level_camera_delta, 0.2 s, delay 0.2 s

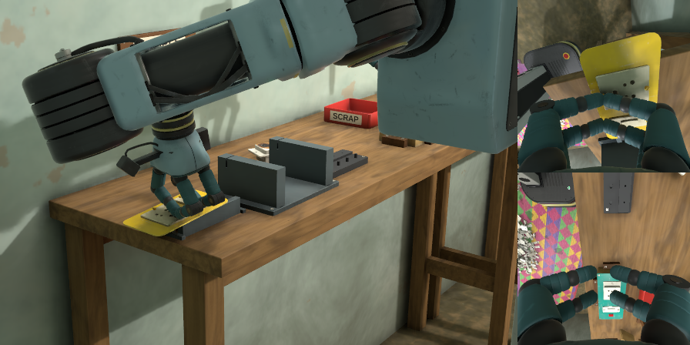R 265 290 1483, 0 100 0, -79 0 62, 14, tips 19 -15 109, 19 15 109, -19 15 109, -19 -15 110. L -96 407 1054, 13 98 13, -61 -2 80, 0, tips 19 6 109, 19 -6 109, -19 -5 108, -19 5 108. Base. Camera 434, 0 31 95, 100 0 0

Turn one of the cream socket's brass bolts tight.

R500500500500500500499t500500500i500500500m500500500r500500500 L506502485505609506500t500488490i500517485m500516485r500484486 B500500500
